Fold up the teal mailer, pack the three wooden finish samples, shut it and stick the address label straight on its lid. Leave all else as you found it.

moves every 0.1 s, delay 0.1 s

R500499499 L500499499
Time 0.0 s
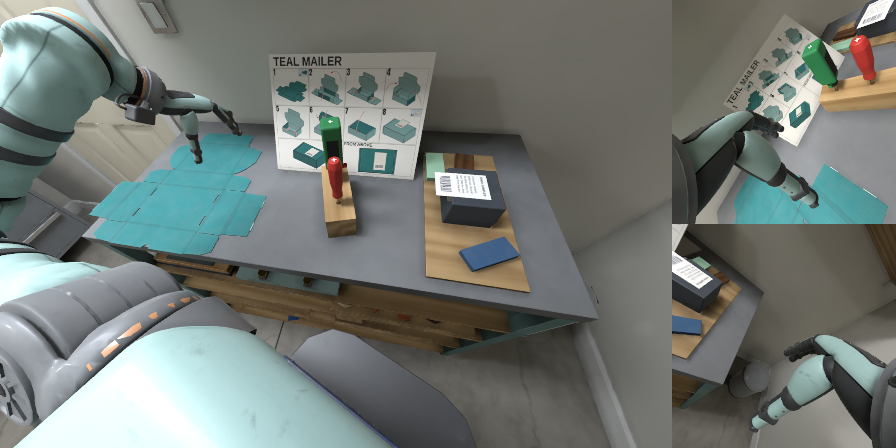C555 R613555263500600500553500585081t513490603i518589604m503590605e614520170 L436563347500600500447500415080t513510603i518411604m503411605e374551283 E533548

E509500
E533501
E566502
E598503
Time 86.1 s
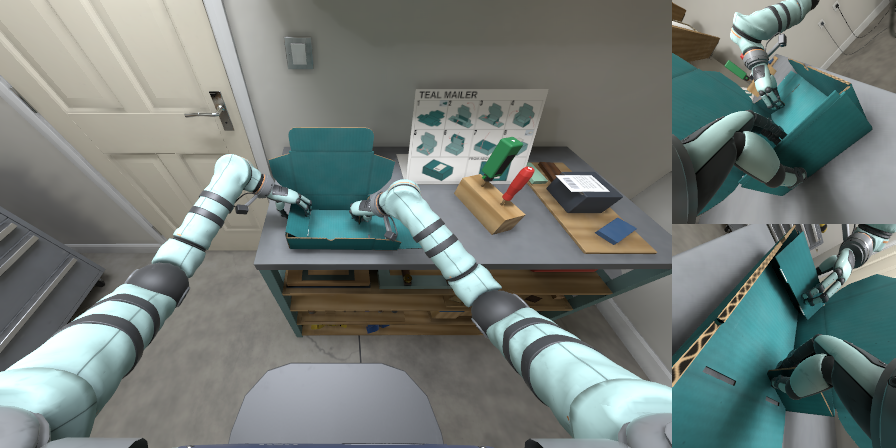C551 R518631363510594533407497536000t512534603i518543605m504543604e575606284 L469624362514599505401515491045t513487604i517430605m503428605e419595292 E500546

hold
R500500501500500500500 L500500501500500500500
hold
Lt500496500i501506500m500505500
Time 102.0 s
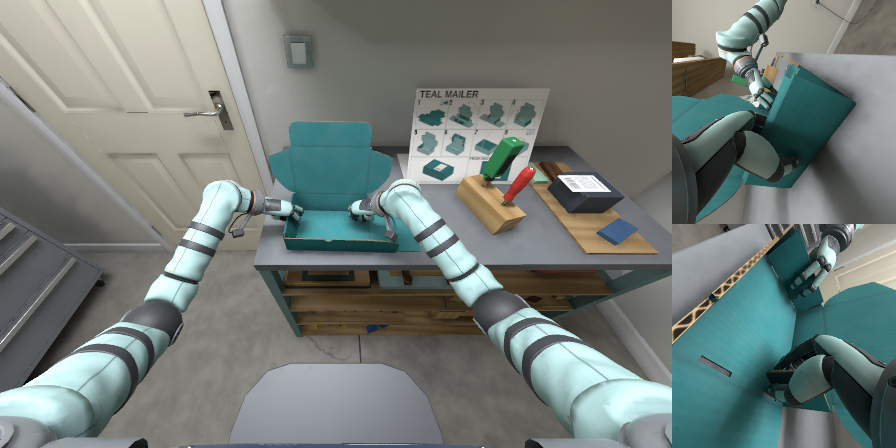C551 R518630363510594533407497536016t512525604i518553605m504554605e575605283 L466627360519591537403522496011t514471602i527449604m504446604e416607277 E500546

L500502499t502491497i498506498m500503499
L500502500500501500500t501501500i506501500m501500500
L499503499t502501500i505500500m500499500
Lt501501500i503500499
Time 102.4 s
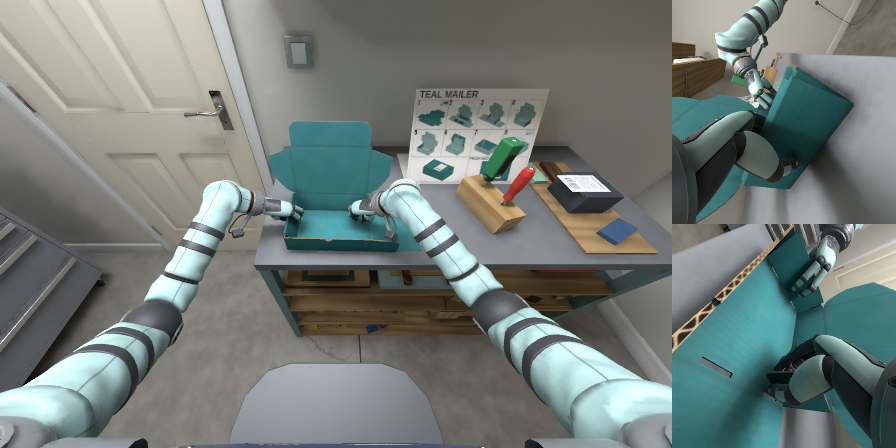C551 R518630363510594533407497536016t512525604i518553605m504554605e575605283 L466627360520591537403522497014t513472602i524446605m504444605e416607278 E500546

L498502498500501500500
Lt500500501i497503499
L498501498t502485496i490512497m500506498
Lt504472488i490520494m500511496
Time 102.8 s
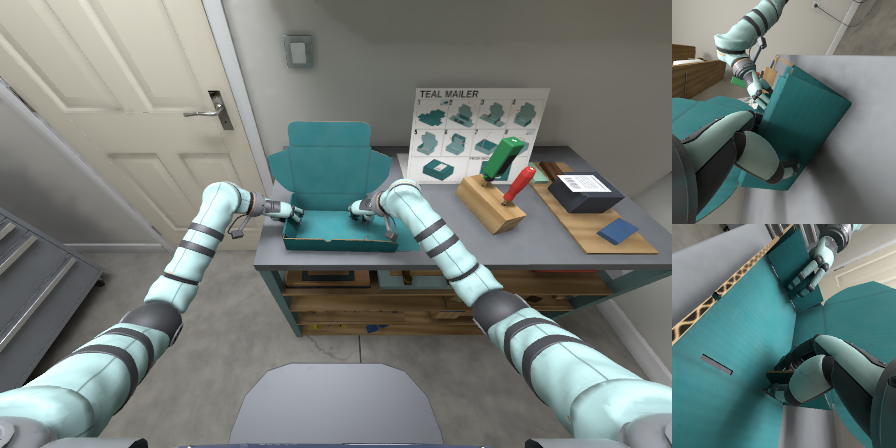C551 R518630363510594533407497536016t512525604i518553605m504554605e575605283 L466628359520591536403523498019t513475603i527444604m503443605e416607277 E500546

L499499499t505468483i493522491m501512495
Lt504476489i498517493m501508496
Lt505483493i501515494m500507497
L500497499m500506498
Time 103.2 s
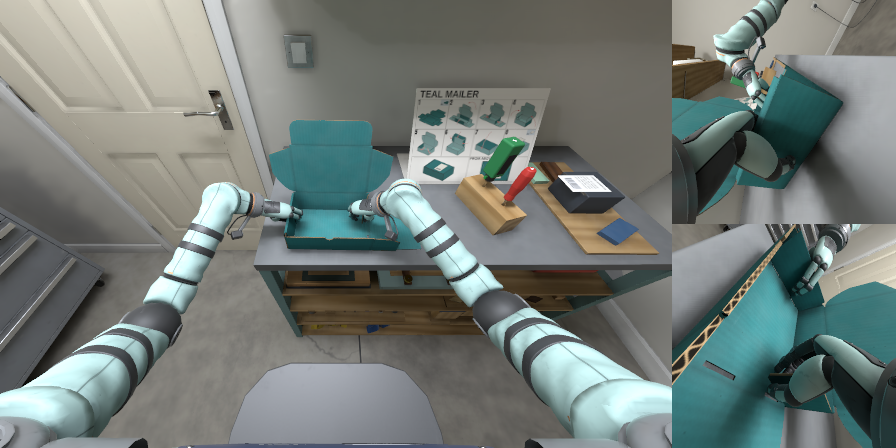C551 R518630362510594533407497536016t512525604i518553605m504554605e576605282 L466629359520591536403522498007t510468601i515449604m504447604e416607277 E500546

L500497499t504484493i500513495
Lt503486495i500511497m500505499
L500497499t502488496i499510497m500504499
Lt501490496i499508497
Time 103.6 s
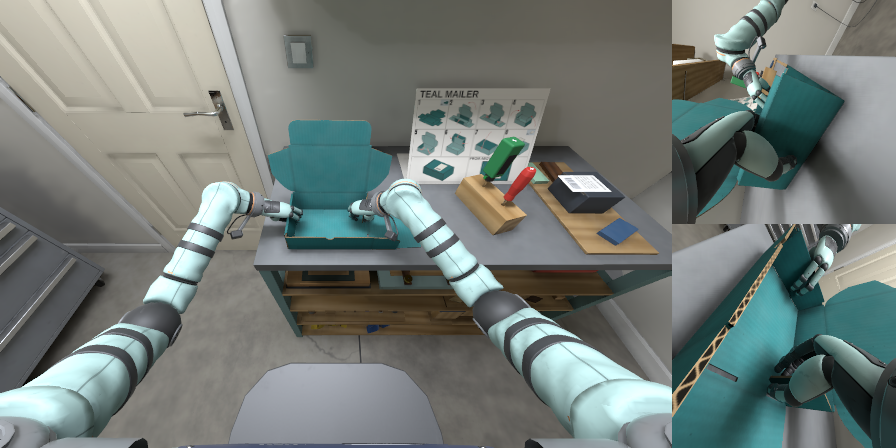C551 R518630362510594533407497536016t512525604i518553605m504554605e576605283 L466628359520591536403522498008t511468602i519448605m504447604e416607277 E500546

Lt501492497i499507497m500503498
Lt501494498i500506498m500502499
hold
Lt501491497i499508498m500503499
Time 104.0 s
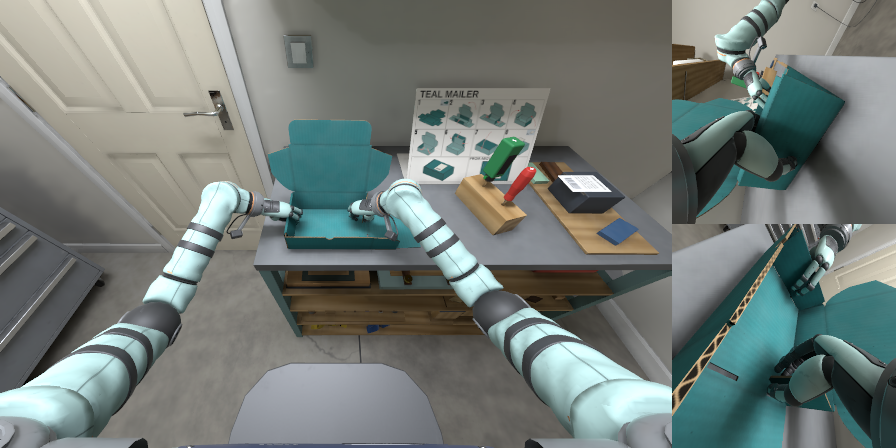C551 R518630362510594533407497536016t512525604i518553605m504554605e575605283 L466628359520591536403522498010t511470602i518448605m504446605e416607277 E500546

Lt501489496
Lt501487496i499510497m500505499
Lt501488496
L500498498
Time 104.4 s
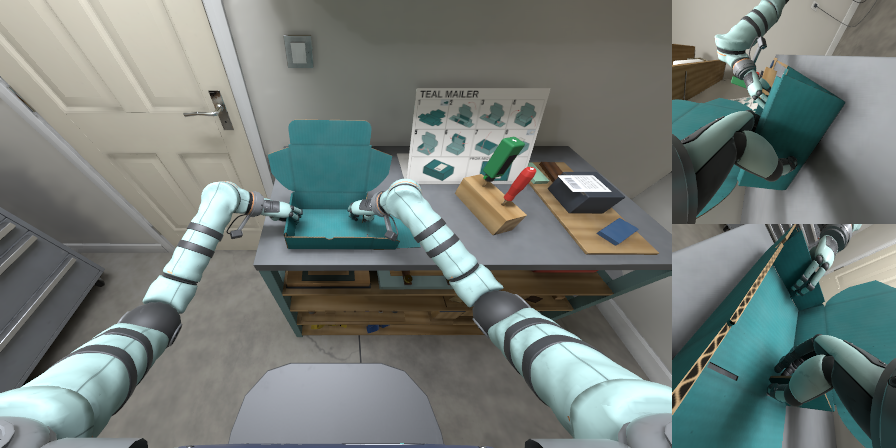C551 R518630362510594533407497536016t512525604i518553605m504554605e575605283 L466628359520591536403522498009t511469602i518448605m504447605e416607277 E500546

Lt500491497i499508497
Lt500493498i499507498m500503499
Lt499494498i499506498
Lt499495499i500505499m500502499
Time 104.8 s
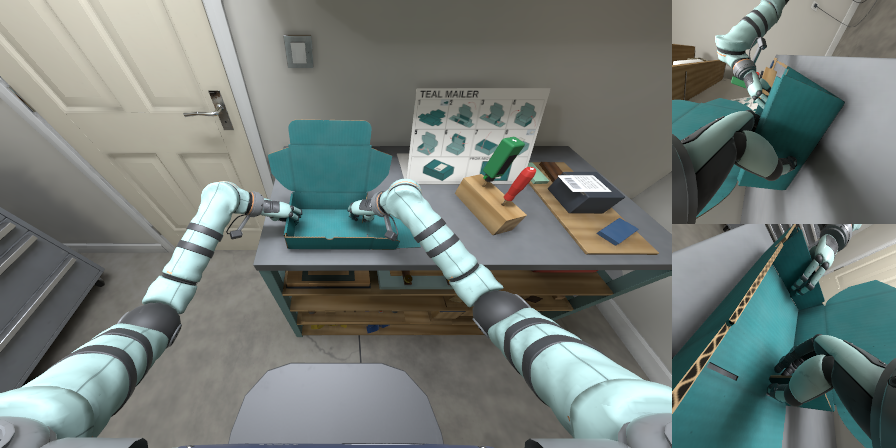C551 R518630362510594533407497536016t512525604i518553605m504554605e575605283 L466628359520591536403522498009t510469603i518449605m503447605e415607277 E500546

L500500499t500496499i500504499
L500504499t501497499m500501499
L501508498t501497500i500503499
L501510498t501498500m500501500
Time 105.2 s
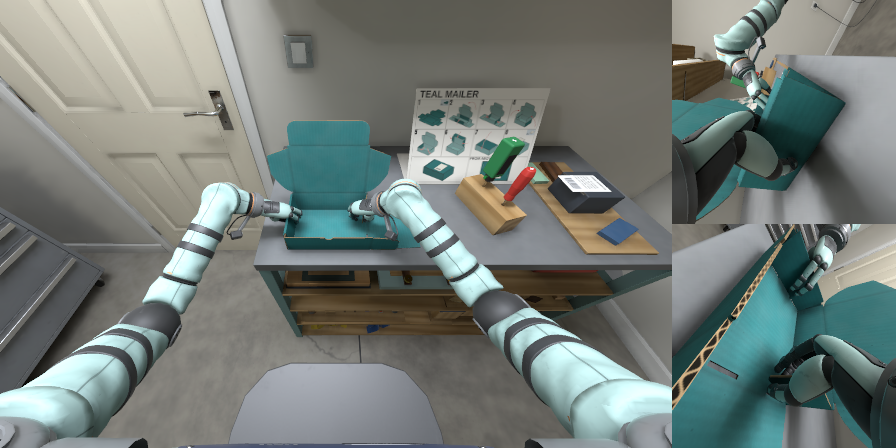C551 R518630362510594533407497536016t512525604i518553605m504554605e575605283 L465629359520591536403522498010t510471603i518448605m503447605e416607276 E500546

L500511499t502494499i500504499
L500514500
L500515500t504494499i499505499m500503500
L501515500t504497499i499502499m500502499
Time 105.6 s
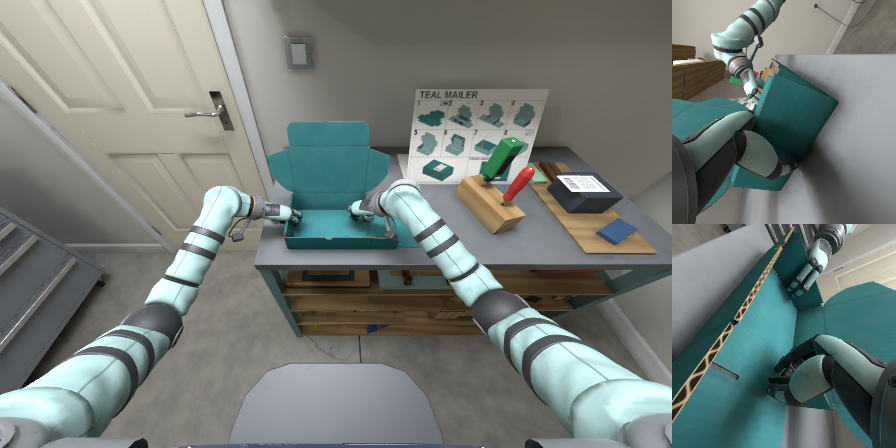C551 R518630363510594534407497536016t512525604i518553605m504554605e575605284 L465631359521591536403523498009t509471604i518450605m503448605e416608277 E500546

Lt504498500m500501500
Lt503499500i500499500m500499500
Lt503499500
hold
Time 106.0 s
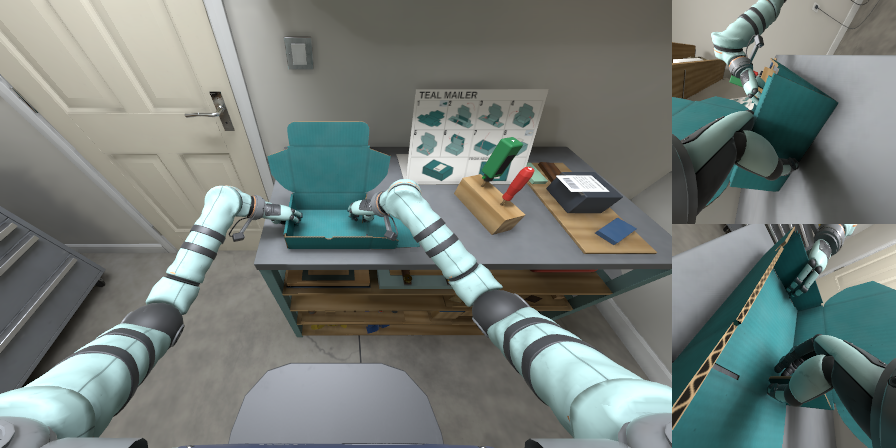C551 R518630363510594534407497536016t512525604i518553605m504554605e575605284 L466631360521591535403523498009t510472604i517451604m503449605e416607278 E500546

L500515500t502499500
L500517501i500499500
hold
Lt501499500
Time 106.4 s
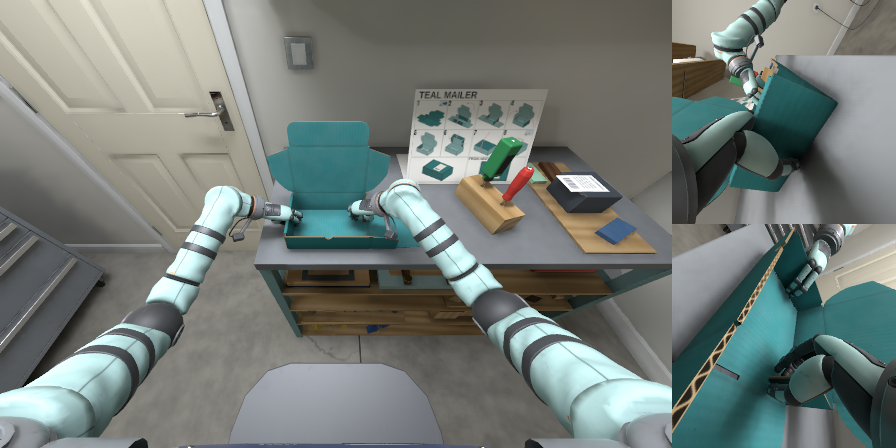C551 R518630364510594534407497536016t512525604i518553605m504554605e575605284 L466631360521591534403523498011t511473604i518450605m503448605e416607279 E500546

L500517501
Lt502500500i500499500
Li500499501
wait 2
L500500502500500500500
hold
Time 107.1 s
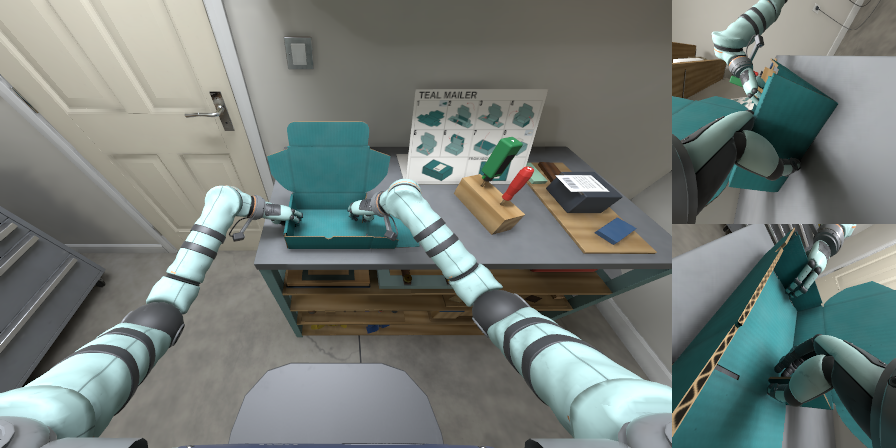C551 R518630364510594534407497536016t512525604i518553605m504554605e575606284 L465631360521592533403523498013t512474605i518448606m503448605e416607279 E500546

hold
R500498498 L500501498t500499500
Lm500501500
L500502498
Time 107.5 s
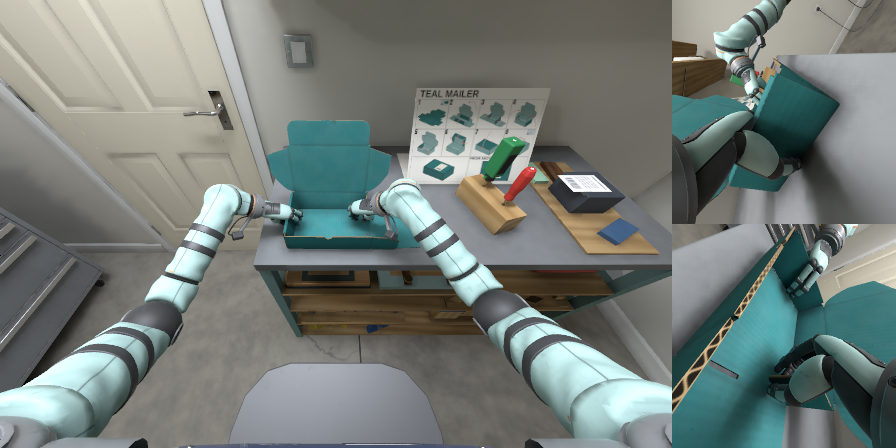C551 R518630363510594533407497536016t512525604i518553605m504554605e575605283 L466631359522592533403524498014t513474605i518448606m503447605e416607277 E500546

L500509499502500501500t500498500
R500499499 L501518498504500502500
L500520498
R500500500 L500520499
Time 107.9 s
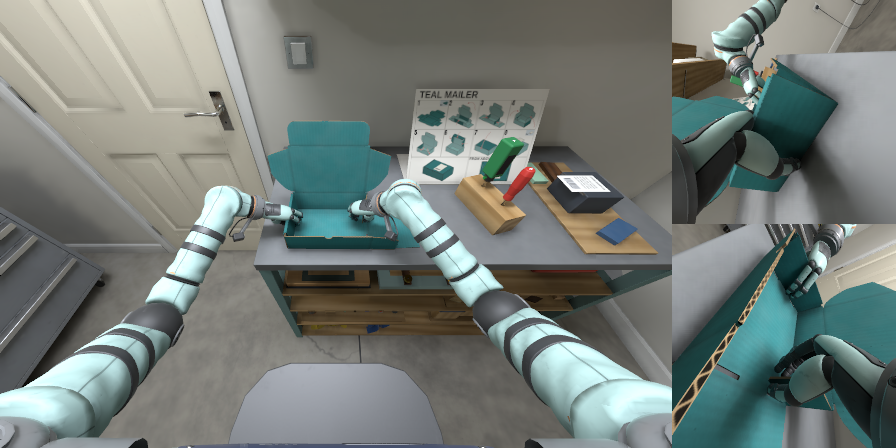C551 R518630363510594534407497536016t512525604i518553605m504554605e575605283 L466631360521591535403524498013t512474605i518448606m503448605e416608278 E500546

hold
hold
L500520499504500502500t502499499
hold
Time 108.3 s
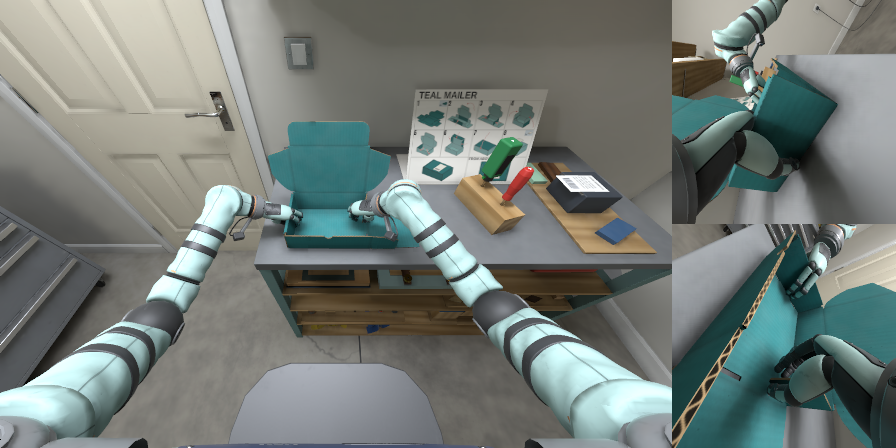C551 R518630363510594534407497536016t512525604i518553605m504554605e575606284 L466632360521592534403523498013t512473604i518448606m503448605e416607279 E500546

R500500502 Lm500502499
R500500503
hold
Lt502499500
hold
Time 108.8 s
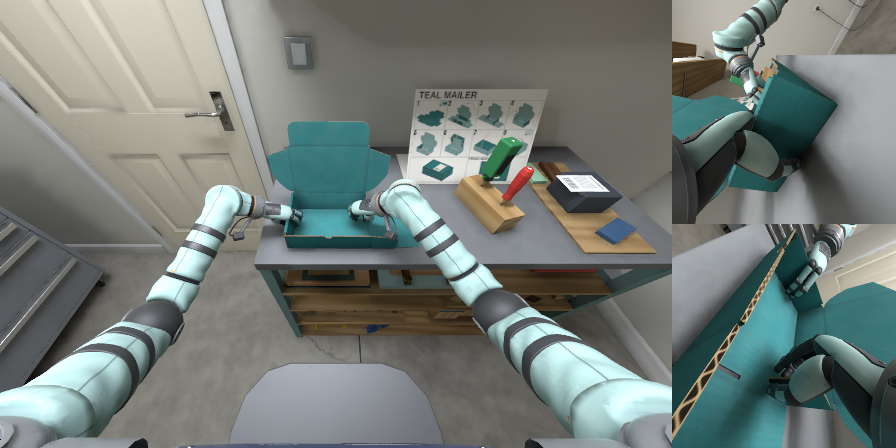C551 R518630364510594534407497536016t512525604i518553605m504554605e575605284 L466631360522592533403524498013t512474604i518448606m503448605e416607279 E500546

hold
L500515499t502504500i500495500m501497500
L500510499m501496500
L501506500t501505501m501496500
L501501499t500504501m500498500
L501497498t500504500m499499500
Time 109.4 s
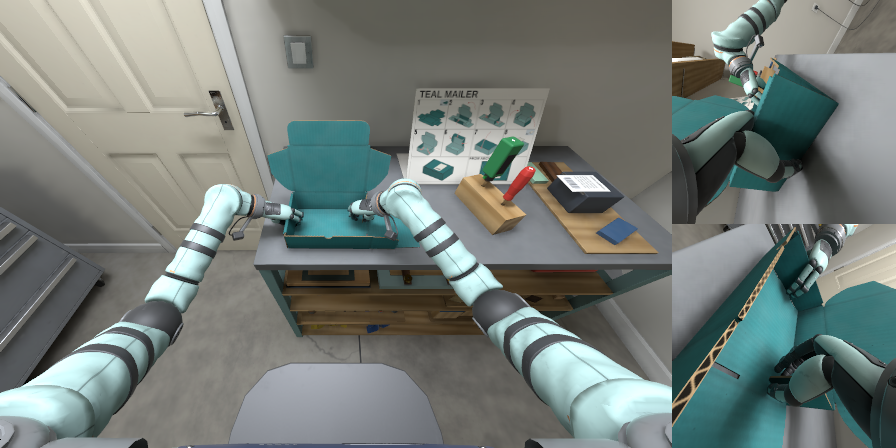C551 R518630363510594533407497536016t512525604i518553605m504554605e575605283 L466631359521592534403523498021t514477604i518444606m504444605e416607278 E500546

L501493498t499497500i500505500m499503500
L501493498t499493499i500505499m500502500
Lt501481495i500512496m500505498
L500497499t503469487i499519492m500509496
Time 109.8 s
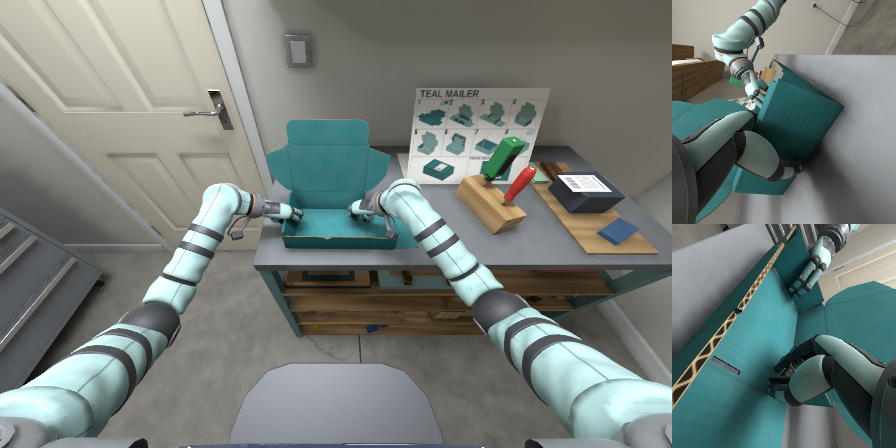C551 R518630362510594533407497536016t512525604i518553605m504554605e575605282 L466629359520591536402522498018t513476605i518446606m504445605e415607276 E500546

Lt504467483i499521490m500510495
L500497499t503476487i499516492m500506497
L500498499t503478489i500516493m501507498
R500500499 L500503499t503481491i502513495m501505498
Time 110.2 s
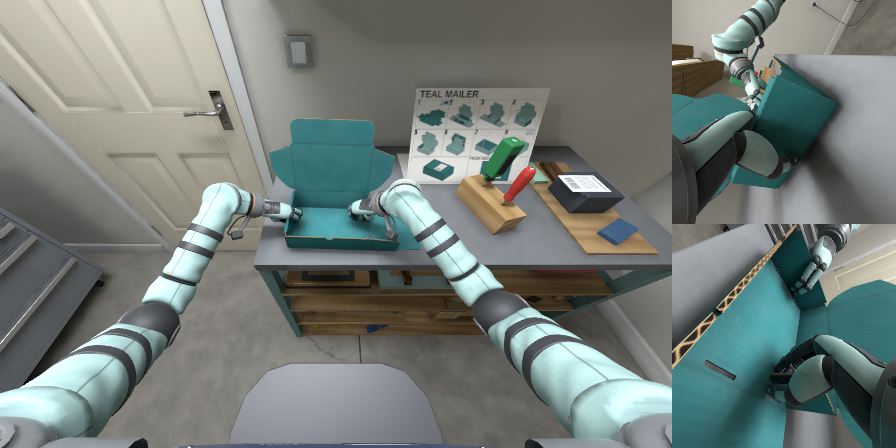C551 R518630363510594534407497536016t512525604i518553605m504554605e576605283 L466629359519591537402521498004t512467602i515452603m503449603e415607277 E500546

L500508499t503485494i502510497m500504499
L501510499t502490496i501506498m500502499
L501511498t501495499i500503499m500501500
L500515498t500498499i500501499m500499500
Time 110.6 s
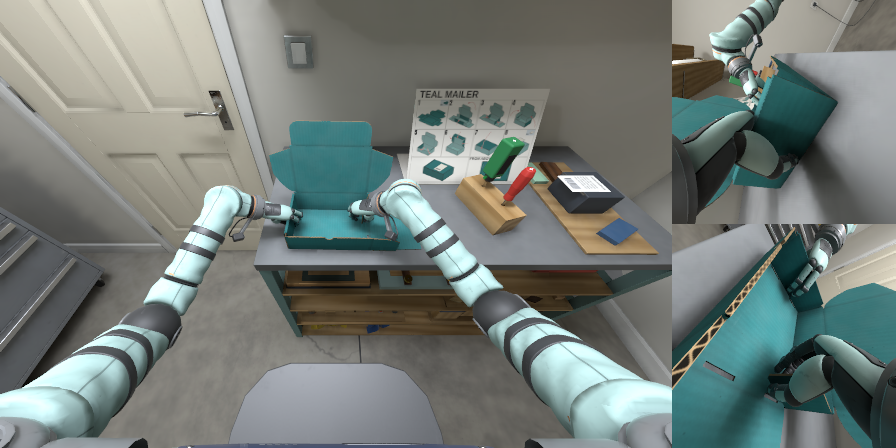C551 R518630363510594534407497536016t512525604i518553605m504554605e575605283 L466631359520591537403522498005t513468603i517452604m504449604e416607277 E500546

L500519499t501499500m500499501
Lt501500500i500499500m500498501
Lt501497499i500501500m500499500
L499517500t502492497i500504499m500501499
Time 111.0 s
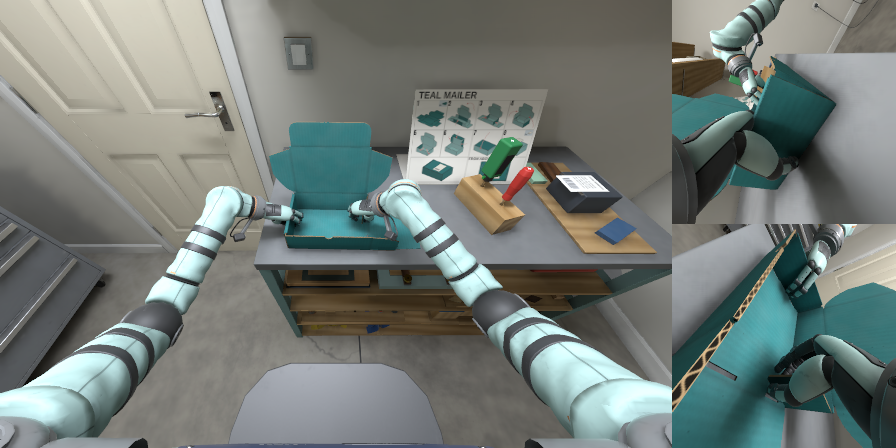C551 R518630364510594534407497536016t512525604i518553605m504554605e575605284 L466632360520592535403523497009t512471603i518451604m504447605e416607279 E500546

Lt502490497m500502499
Lt502489496i499506498m500503499
Lt502488496
hold
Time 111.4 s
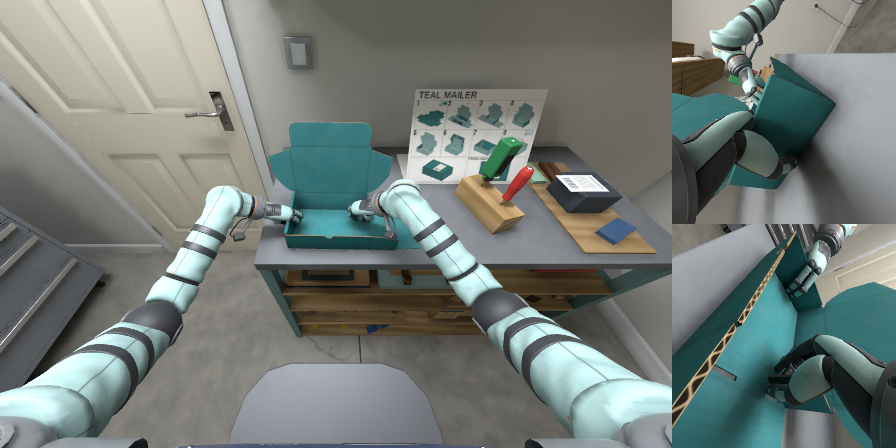C551 R518630364510594534407497536016t512525604i518553605m504554605e575605284 L466632360520592535403523497006t512469603i517452604m504449604e416607279 E500546

Lt502489497
R499499501t500494500i500506500m499506500 L500514500t501494498i500503499m500501500
R499499499499501500500t500491500i500510500m499510500 L500509500t500499500i500501500m500501500
R500499498499502499500 L500504500t500501500i500499500m500499500
R500498497 L500498500t500502500i500498500m500498500
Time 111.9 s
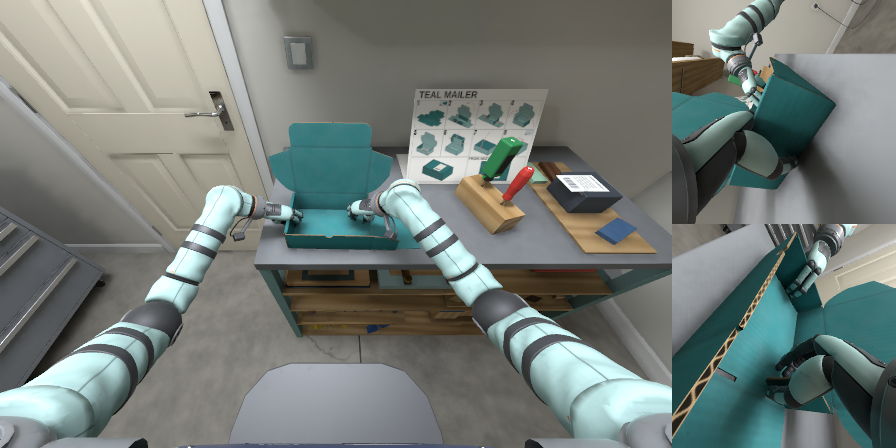C551 R518630363510594533407497537026t512520604i518559605m503559605e575605284 L466631360520592534403522497007t511470603i517452604m504449604e416607278 E500546

R500497496500501499500 L500493499t500502500i500498500m500497500
R500496496 L500489499501501501500t500502500i500497500m500497500e501498502
R501494497500501500500 L500485499498501502500t500509500i500491500m500492500
R501493498 L501484499496501504500t501515501i500485501m500486501
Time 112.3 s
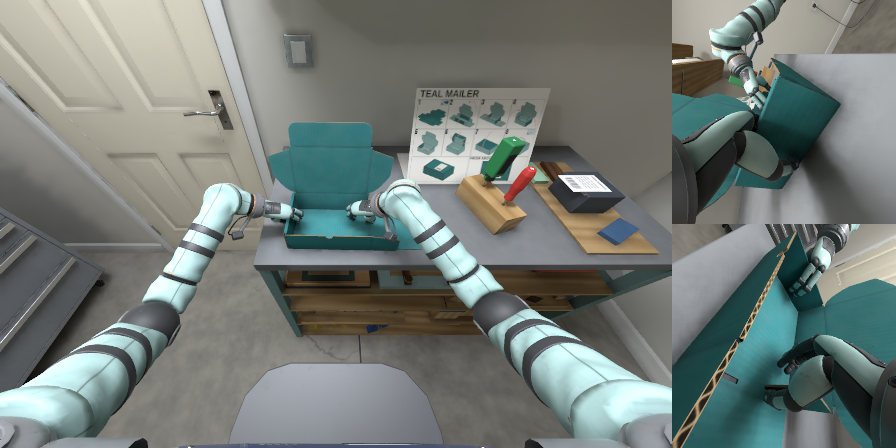C551 R518629361512594532408498538035t512516604i518563605m503563605e576606282 L466629359519592535402521499012t511472603i517449604m504446604e415607277 E500546

R500489498t501494500i500505500m500505500 L501484499495501504500t501506501i500495501m500496501
R500483497t501489500i500511500m500511500 L500482500494501504500t501507501i501494501m500495501
R500475496t500488500i500511500m500511500 L501478500494501505500t501509500i501492500m500492500
R500466495 L501475500493501504500t500515500i500485500m500485500
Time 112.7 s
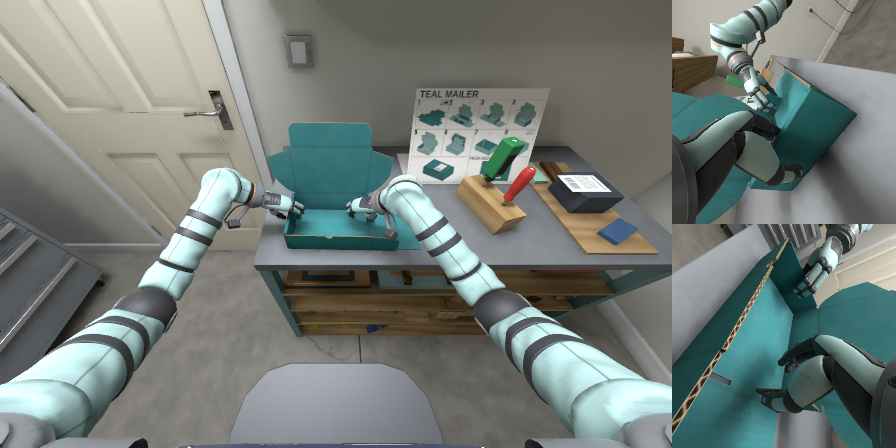C551 R518625360512594532408498539045t513511604i518568605m503568605e576605283 L466622359515595528401516499032t512483604i517438605m504437605e414601283 E500546

R502462493498500501500 L503475500493500504500t500514500i500487500m500488500
R504467489495498503500 L508479499493499504500t500509500m500493500
R507476485490496507500 L516486497492498503500
R511487480484494511500 L525495495492496503500
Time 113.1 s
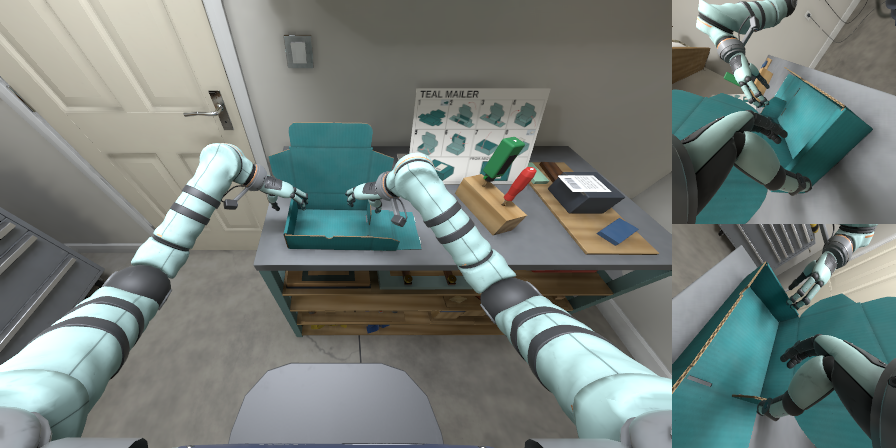C551 R519610357510595530408498538060t512503604i518575605m503575605e579600287 L467613359508598518400509497062t512498605i518423606m504423605e413593290 E500546

R515494476481493514500e514498495 L531500494492495504500
R516497474480493515500 L533502494493494504500
R518499473481495514500 L529506494494494503500
R521501471485501511500 L521511495495496502500e519505503
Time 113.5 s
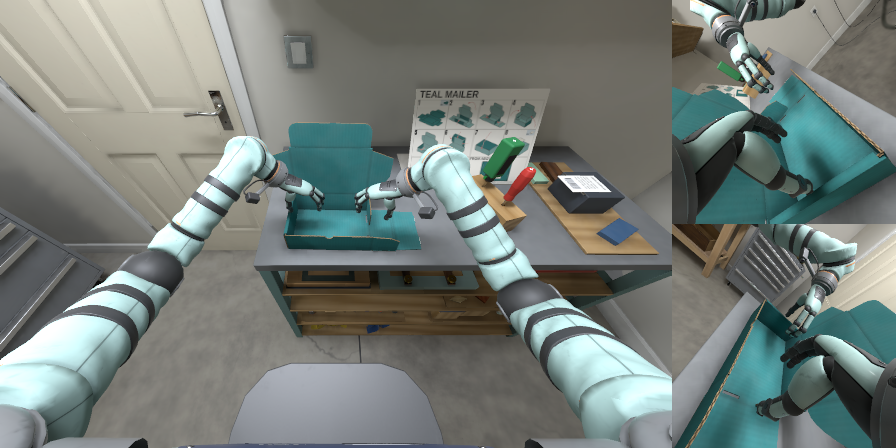C551 R524607345487599501406487530060t512503604i518575605m503575605e588598284 L481613356501600505401501488065t513500605i518422606m504422605e421590295 E500546

R524503468491507508500 L513516497497498501500e515508499
R528504467496513504500 L506522497499499500500
R529504466498516501500 L501524498
R528505467499516500500e521511456 L499524498
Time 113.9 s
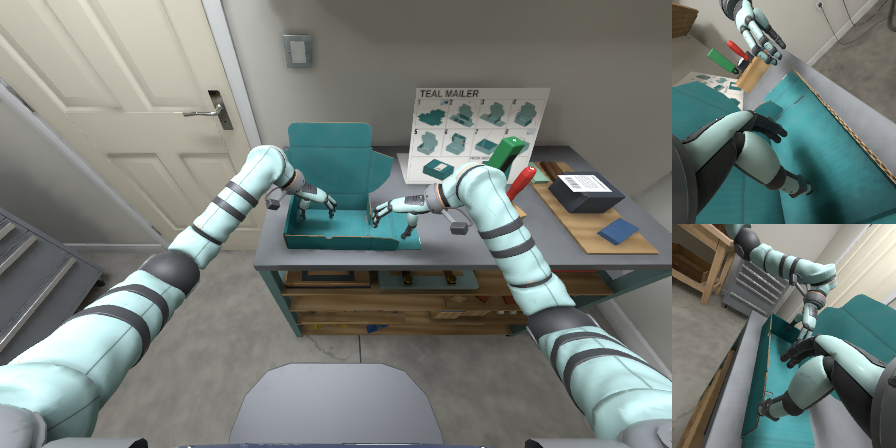C551 R534608333477597493411482542060t512503604i518575605m503575605e597602272 L486620355499600501401499485065t513500605i518422606m504422605e425593294 E500546

R523506473499513500500e513510462 L499522499
R514507484499507500500 L499519499
R506507493499503500500 L499515500
R502507497 L499513500
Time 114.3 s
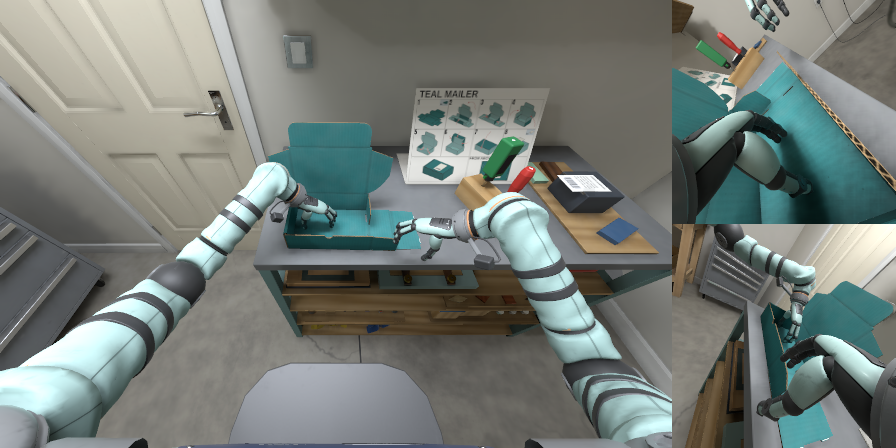C551 R544611323476597497420482558060t512503604i518575605m503575605e604607256 L486631356499600501401500485065t513500605i518422606m504422605e427597292 E500546

R501505498 L499511499
L498511499m499498501
Li500499500
Lt501499500
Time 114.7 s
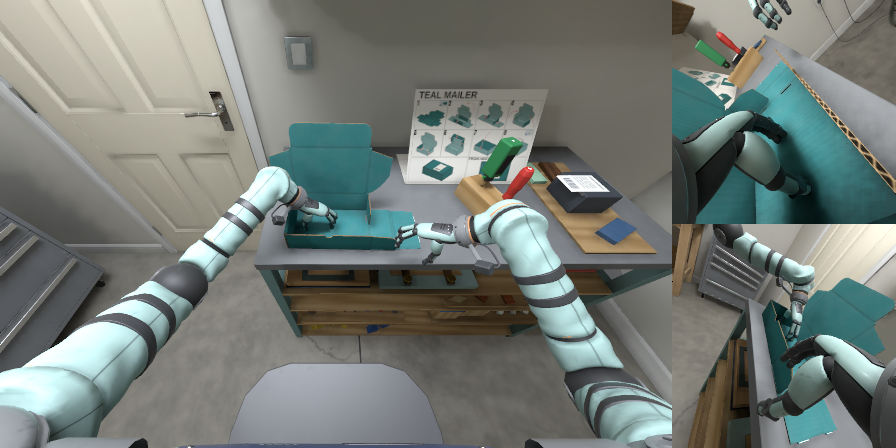C551 R544613323476597496421482558060t512503604i518575605m503575605e604608256 L486632357501600502401501485064t512500604i517423605m503423605e427597293 E500546

Li500498500m500497501
hold
Lt501498500
Lt502498500i501498499m500496501
hold
Lt502498501
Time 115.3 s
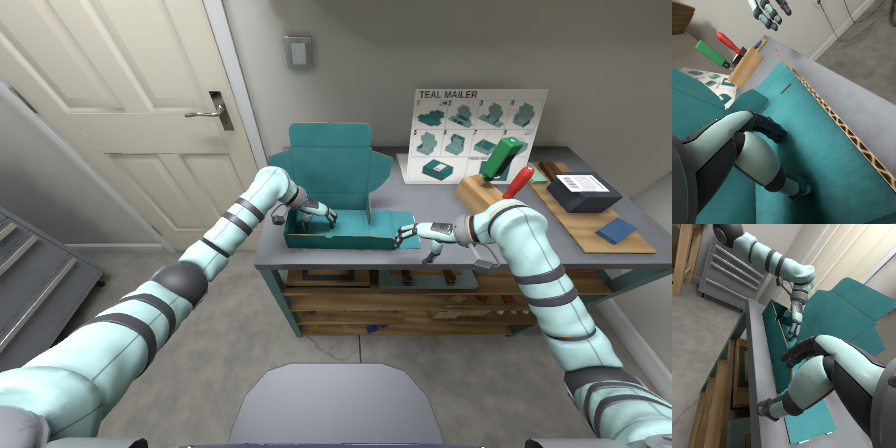C551 R544613323476597496420483558060t512503604i518575605m503575605e604608256 L486632357501600502401501485065t512500604i518422605m504423605e427597293 E500546

Li500499500
L498511499i500500501m499496502
R499500501 Li499501501m499495502
R498507502500502500500
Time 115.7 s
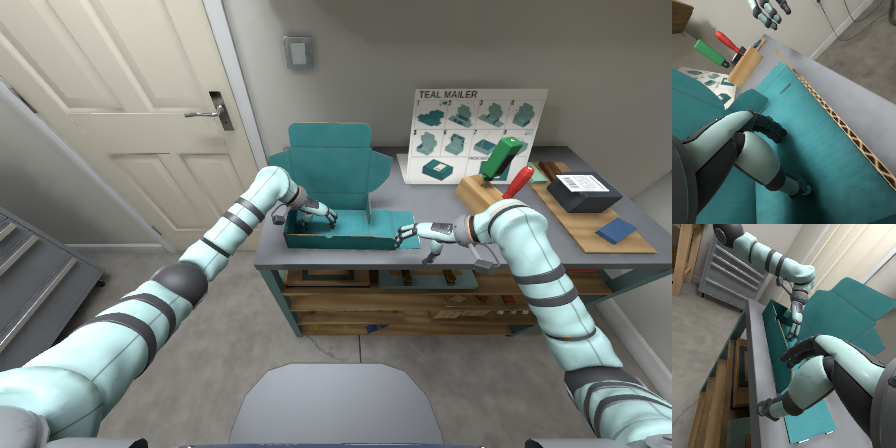C551 R544613323476597496420483558060t512503604i518575605m503575605e604608256 L486632357500600502401500485066t512500604i518421605m504423604e427597293 E500546

R498517504500504500500 Lt502497501m499494502
R499521505500505500500 Li500502500
R498521506500506500500e486512490
R496513514500508500500e484510500 Lm499493502
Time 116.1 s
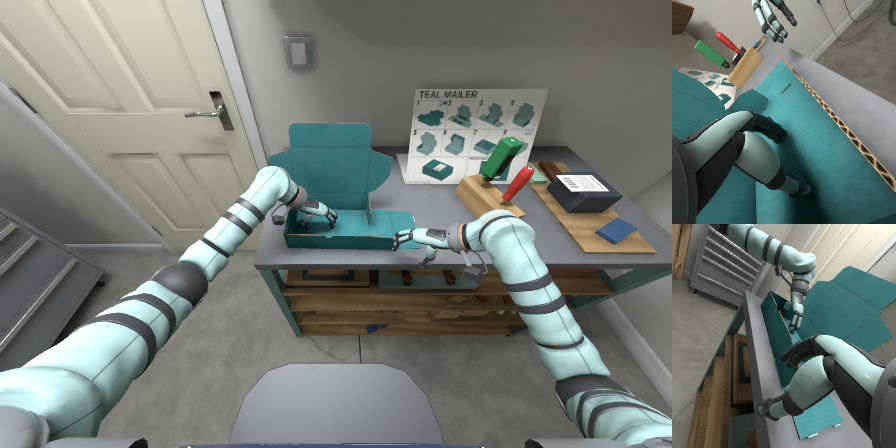C551 R544621324476597498424482563060t512503604i518575605m503575605e601611253 L486632357500600502401501485065t512500605i518422605m503423605e427597293 E500546

R494504524500510500500e485506512 Li500501500
R492500528500510499500e485503517 Lt503497500
R491500529500511499500e483503517 Lm500492502
R486500525500513500500m500501500 Lt503497500i500499500
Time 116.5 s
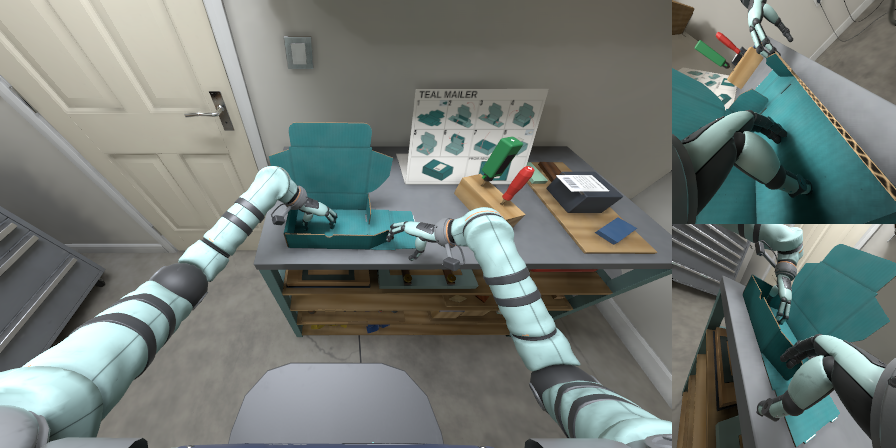C551 R541623334476597501434483573060t512503604i518575605m503575605e594614256 L486632357500600502401501485064t512500605i518423605m503423605e427597293 E500546

R480500519500514500500
R475499513500514499500
R472499508500515499500 Lm499492501
R471499502499515499500
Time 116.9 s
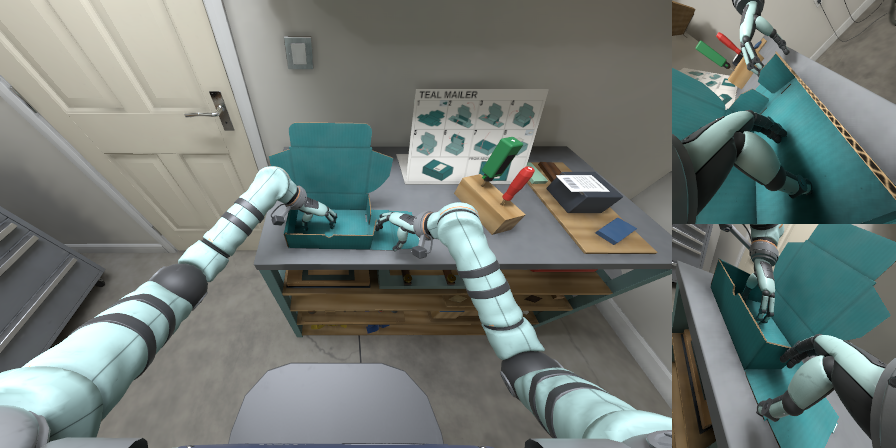C551 R532624342477597505450484585060t512503604i518574605m503576605e585616261 L486632357501600502401501485065t512500604i518422605m504423605e427597293 E500546

R471499496498515499500i500502500
R473499492498514499500 Lm499492501
R476499489497512499500e483504499
R480499486497509499500e495500502
